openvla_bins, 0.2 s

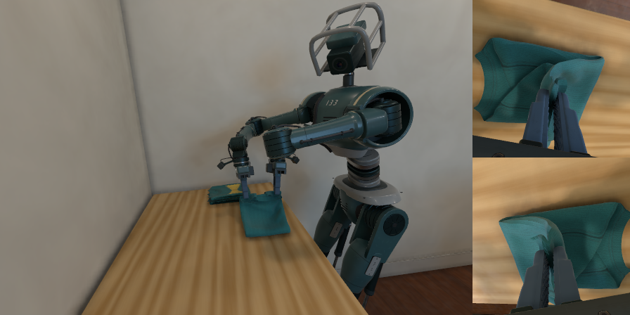R 38 152 1002, 14 99 1, -8 1 100, 7. L 165 138 1016, -4 100 -2, 8 -2 -100, 8. Base. Camera 510, -7 -97 -23

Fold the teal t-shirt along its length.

128 134 134 122 128 128 16 128 134 134 122 128 128 17 128 128 128
